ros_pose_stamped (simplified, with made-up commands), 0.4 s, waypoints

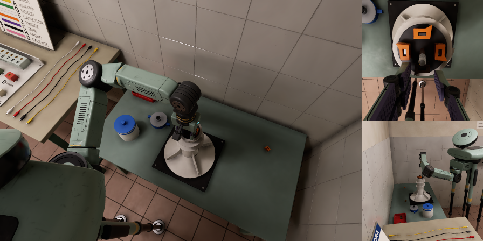R 451 -324 326, 0 0 -100, -31 -95 0, 36. Base. Camera 135 -364 1029, 47 8 -88, 12 -99 -3
pose: {position: {x: 0.4507, y: -0.3237, z: 0.3261}, orientation: {x: 0.988, y: -0.156, z: 0.000, w: 0.000}}
gripper: {position: 0.0362}
base: {forward: 0.0000, left: 0.0000, turn_left: 0.000}

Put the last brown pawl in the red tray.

pose: {position: {x: 0.4510, y: -0.3234, z: 0.3146}, orientation: {x: 0.987, y: -0.161, z: 0.001, w: 0.001}}
gripper: {position: 0.0162}
base: {forward: -0.0001, left: -0.0002, turn_left: 0.000}
